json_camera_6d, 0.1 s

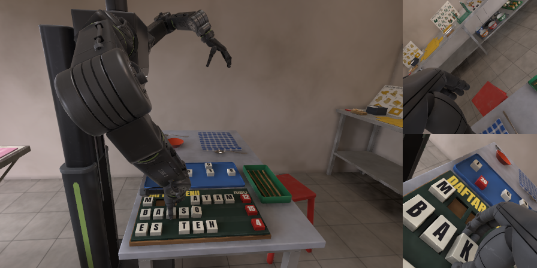R -96 242 669, -4 95 32, -12 -33 94, 32, tips 12 14 104, 20 59 105, 5 59 106, -8 36 47, -18 35 43. L 78 -314 963, -3 95 32, -99 1 -11, 81, tips 13 10 103, 18 -89 104, 3 -90 105, -11 -90 102, -24 -88 86. Base. Camera 482, 3 -95 -32
{"right": {"position": [-0.096, 0.242, 0.669], "rotation": [-0.991, 0.000, -0.130, -0.123, -0.326, 0.937], "gripper": 0.032, "thumb": [0.012, 0.014, 0.104], "index": [0.020, 0.059, 0.105], "middle": [0.005, 0.059, 0.106], "ring": [-0.008, 0.036, 0.047], "little": [-0.018, 0.035, 0.043]}, "left": {"position": [0.078, -0.314, 0.963], "rotation": [0.110, 0.325, -0.939, -0.993, 0.005, -0.115], "gripper": 0.081, "thumb": [0.013, 0.010, 0.103], "index": [0.018, -0.089, 0.104], "middle": [0.003, -0.090, 0.105], "ring": [-0.011, -0.090, 0.102], "little": [-0.024, -0.088, 0.086]}, "base": [0.000, 0.000, 0.000]}

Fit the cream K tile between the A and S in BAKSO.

{"right": {"position": [-0.096, 0.241, 0.669], "rotation": [-0.991, 0.000, -0.130, -0.123, -0.326, 0.937], "gripper": 0.034, "thumb": [0.012, 0.013, 0.104], "index": [0.020, 0.061, 0.105], "middle": [0.005, 0.060, 0.106], "ring": [-0.008, 0.035, 0.047], "little": [-0.018, 0.035, 0.043]}, "left": {"position": [0.078, -0.314, 0.963], "rotation": [0.110, 0.324, -0.939, -0.993, 0.006, -0.114], "gripper": 0.081, "thumb": [0.013, 0.010, 0.103], "index": [0.018, -0.089, 0.104], "middle": [0.003, -0.090, 0.105], "ring": [-0.011, -0.090, 0.102], "little": [-0.024, -0.088, 0.086]}, "base": [0.000, 0.000, 0.000]}
